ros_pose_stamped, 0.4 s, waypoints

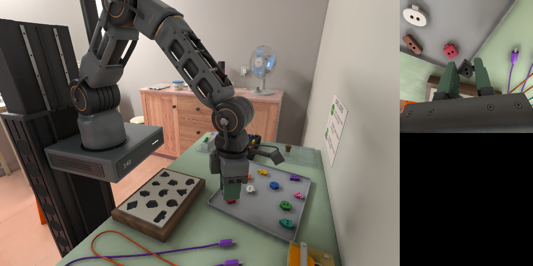R 522 -96 66, 0 0 -100, 41 -91 0, 27. Base. Camera 586 -482 377, -31 87 -39, 94 33 -2
pose: {position: {x: 0.5217, y: -0.0965, z: 0.0658}, orientation: {x: -0.978, y: -0.210, z: 0.001, w: 0.002}}
gripper: {position: 0.0265}
base: {forward: 0.0000, left: 0.0000, turn_left: 0.000}

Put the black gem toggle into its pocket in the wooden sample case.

pose: {position: {x: 0.4217, y: -0.1348, z: 0.0672}, orientation: {x: -0.905, y: -0.426, z: 0.002, w: -0.001}}
gripper: {position: 0.0000}
base: {forward: 0.0002, left: 0.0000, turn_left: 0.000}
